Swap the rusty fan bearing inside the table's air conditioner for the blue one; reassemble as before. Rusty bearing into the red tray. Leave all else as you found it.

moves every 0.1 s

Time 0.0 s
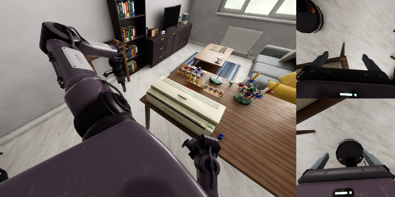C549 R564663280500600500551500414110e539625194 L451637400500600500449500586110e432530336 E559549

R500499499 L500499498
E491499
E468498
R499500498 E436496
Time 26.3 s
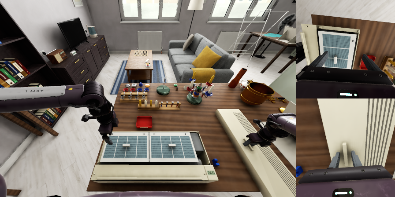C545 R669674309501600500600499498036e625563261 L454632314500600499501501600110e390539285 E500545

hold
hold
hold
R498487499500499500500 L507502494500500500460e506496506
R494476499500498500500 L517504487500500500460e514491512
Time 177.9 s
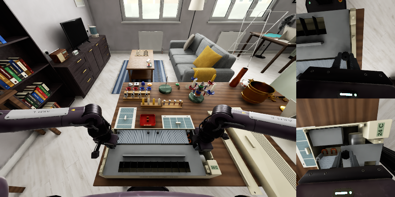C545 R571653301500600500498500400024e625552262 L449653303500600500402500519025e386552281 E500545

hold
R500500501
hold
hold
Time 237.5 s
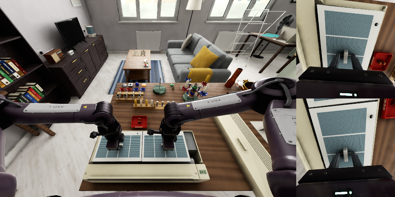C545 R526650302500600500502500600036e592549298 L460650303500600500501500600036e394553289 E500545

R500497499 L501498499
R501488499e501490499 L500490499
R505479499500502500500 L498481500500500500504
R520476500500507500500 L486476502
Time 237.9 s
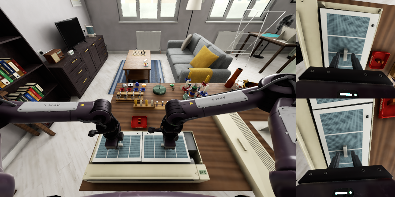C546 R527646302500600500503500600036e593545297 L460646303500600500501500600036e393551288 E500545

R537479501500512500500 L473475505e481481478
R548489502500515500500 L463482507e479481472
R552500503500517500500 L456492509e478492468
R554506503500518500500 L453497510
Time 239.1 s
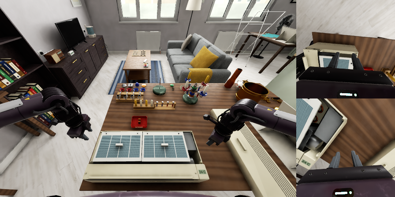C545 R596649306500600500574500567036e630551249 L417638314500600500501500600040e373548259 E500545

R553507503500519500500
R553507503500519500500
R553507503501518499500
R552507503501518499500
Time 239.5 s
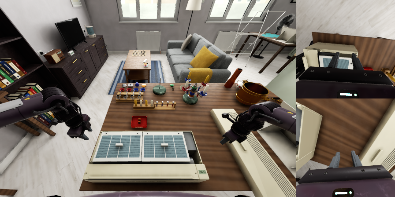C545 R619652308500600500590500543036e631553241 L417638314500600500501500600040e373548259 E500545

R552507503500519499500
R553507503500519500500
R553507504500518500500
R552507503500517499500
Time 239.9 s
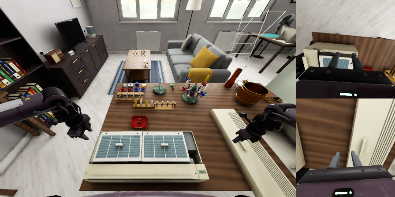C545 R643656309499600499599501516036e631554243 L417638314500600500501500600040e373548259 E500545

R549507503501516499500
R540505502501513499500
R529503501500509499500
R515500501500505499500
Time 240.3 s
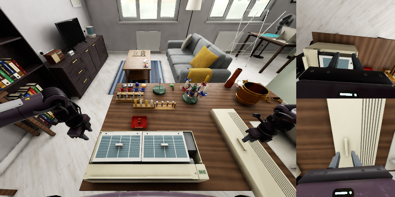C545 R659658310500600500600500499036e630555249 L417638314500600500501500600040e373548259 E500545

hold
hold
hold
hold
hold
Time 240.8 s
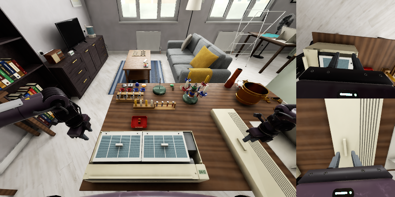C545 R659658310500600500600500498036e629555250 L417638314500600500501500600040e373548259 E500545

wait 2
L499500499
R499499498
hold
R499499499 L499500499
hold
R499501499
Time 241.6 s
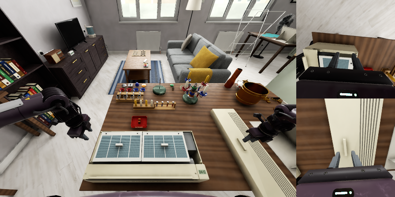C545 R659658310500600500600500498036e630555250 L417638314500600500501500600040e373548259 E500545

R498508499
R498517499
R498523499500500501500
R498525500
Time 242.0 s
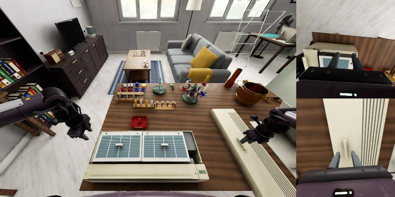C545 R659665310500600500600500498036e629557253 L417638314500600500501500600040e373548259 E500545

R499522499
R499518499
R499509499
hold
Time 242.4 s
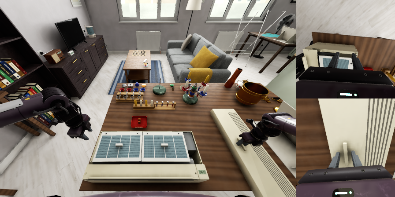C545 R658673310499600500600501498036e627560256 L417638314500600500501500600040e373548258 E500545

hold
R499499499500500500464
hold
hold
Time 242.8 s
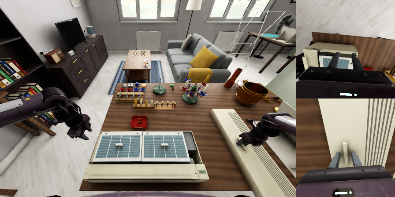C545 R658673310499600500600501498036e627560257 L417638314500600500501500600040e373548259 E500545

hold
hold
hold
hold
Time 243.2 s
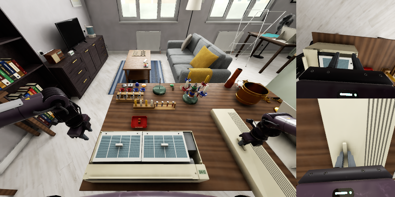C545 R659673310499600500600501498012e627560257 L417638314500600500501500600040e373548259 E500545

hold
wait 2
R497489499501499500500 L489499498
R492478498501498500500 L477499497
R479469497500495499500 L464499496
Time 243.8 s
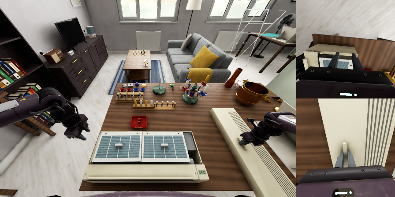C546 R657670309499600500600501500012e628558253 L412638314500600500501500600040e372549255 E500545

R465466495500491499500 L456499495
R458467495501488499500 L461499496
R456470495501488500500 L472499497
R456473495500488500500 L486499498
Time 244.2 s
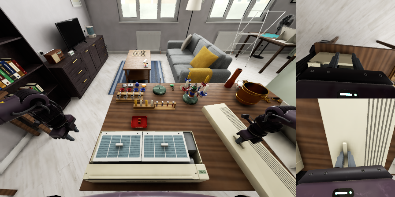C545 R641656308500600500599500516012e631554242 L397637313501600500501500600040e370551247 E500545

R456474495500488500500
R455473494500488500500
R455472494500488500500 L499500499
R455473494500487500500
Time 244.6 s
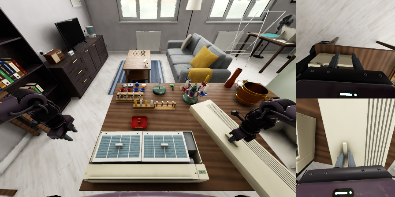C545 R621645306500600499594500534012e631554237 L396637313500600500501500600040e370551246 E500545

R455473494501487500500
R454475495501488501500
R453477495500487501500
R453480494500487500500
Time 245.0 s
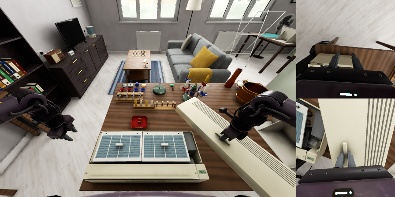C545 R601635304500600500585501552012e632553240 L396637313500600500501500600040e370551247 E500545

R455482494500487500500
R454485494500487500500e493480527
R452488494501486500500e490477531
R450490493501486500500 L500499499
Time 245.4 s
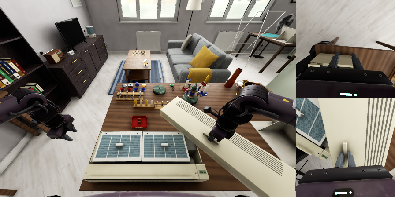C545 R581628302500600500573500568012e629545250 L396637313500600500501500600040e370551246 E500545

R449491493500486500500
R448494494500485500500
R448497494500485500500
R448498493501486501500
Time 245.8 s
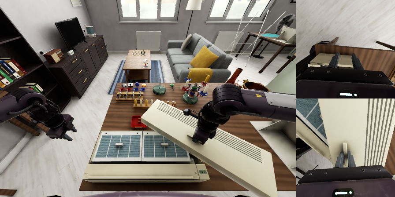C545 R558626300501600499557500582012e621537269 L396636313500600500501500600040e370551246 E500545

R449498493501486501500e465485542
R449498493500485501500e458486542
R448498493500485500500e453490541
R448499493501485500500e452494536
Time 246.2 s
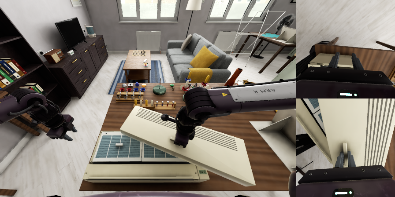C545 R536626298501600499537501593012e603532287 L396637313500600500501500600040e371551246 E500545

R449498494501485501500e451494529
R450498494501486501500e451496525
R450498493501486501500e449498521
R452502493501486501500e449500516
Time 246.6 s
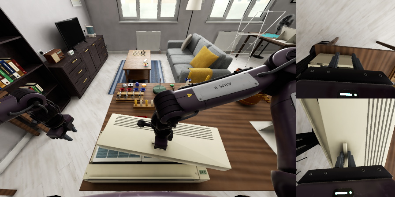C545 R513626295501600499515501599012e581530299 L396637313500600500501500600040e371551246 E500545

R455508494501487501500e452505513
R470514496501492501500e466510509
R487518497500497501500e481511505
R498513499
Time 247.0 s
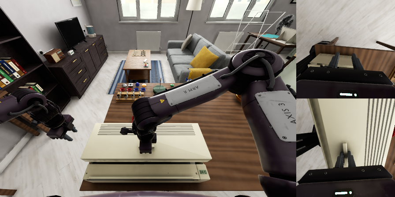C545 R500631294501600499502501600012e567533304 L396637313500600500501500600040e372551246 E500545

R502504499501500500500
hold
hold
hold
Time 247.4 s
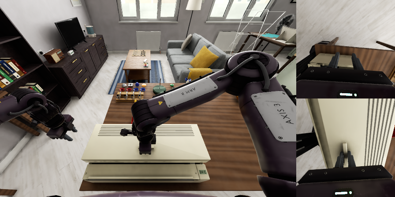C545 R499634294501600499502501600012e565534304 L396637313500600500501500600040e371551246 E500545

hold
hold
hold
hold
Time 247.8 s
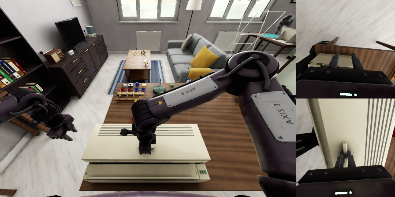C545 R499634294501600499502501600012e565534304 L396637313500600500501500600040e371551246 E500545

R502498499
R503498500 L503498499
hold
hold
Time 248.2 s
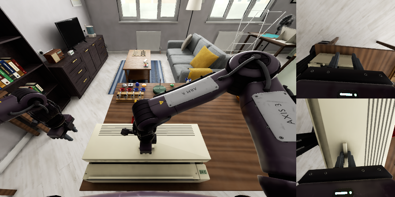C545 R500634294501600499502501600012e566534304 L397637313500600500501500600040e371551246 E500545

hold
R500500498
R500502498
R501509498
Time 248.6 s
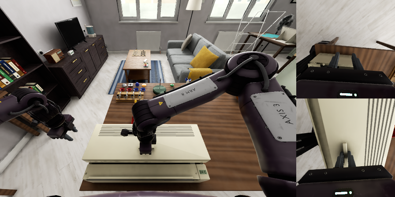C545 R500635294500600499502501600012e566534304 L397637313500600500501500600040e371551246 E500545

R501515499
R501515499501500500500
R501511500
R501505499
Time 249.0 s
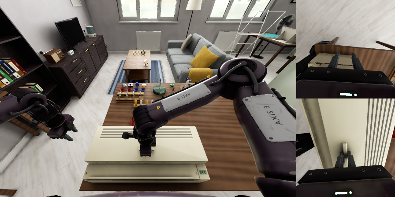C545 R500642294501600499502501600012e564539305 L397637313500600500501500600040e371551246 E500545

R501500499
R501498499
hold
R501499499
R501502499
R501506499
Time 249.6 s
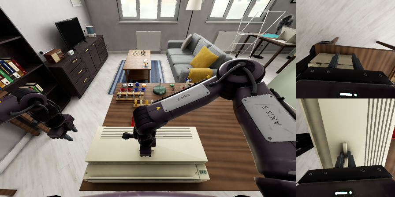C545 R500643294500600500502500600012e564539305 L397637313500600500501500600040e371551246 E500545

R501508499
R501510499
R501512499
R501512499
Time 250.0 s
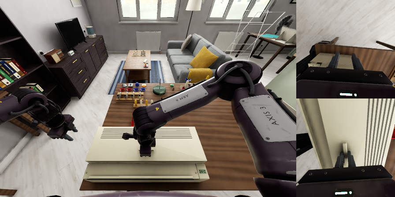C545 R499644295501600500502500600012e563540307 L397637314500600500501500600040e371551248 E500545

R501513499 L500500500
hold
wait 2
R501505499
R501498499
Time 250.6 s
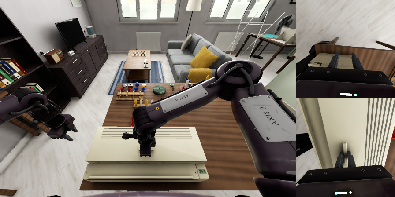C545 R499643295501600500502500600012e563540306 L396637314500600500501500600040e371551248 E500545

R501497499
hold
hold
hold
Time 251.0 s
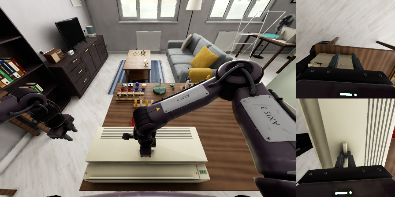C545 R500643294501600500502500600012e564540306 L397637313500600500501500600040e371551246 E500545

hold
hold
R501499499500500500524
hold
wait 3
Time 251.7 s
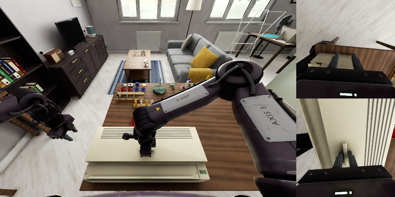C545 R500643294501600500502500600026e564540306 L397637313500600500501500600040e371551246 E500545

hold
R501498499
R501490498e502491499
R503480498e505485497
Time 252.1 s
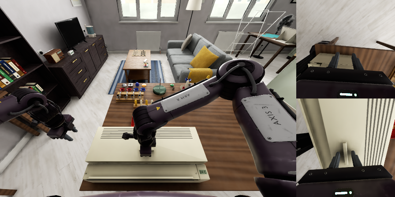C545 R500641294501600500502500600036e564539305 L397637313500600500501500600040e371551246 E500545

R510468496e514479494
R519460493
R527460490
R531465489e532469482
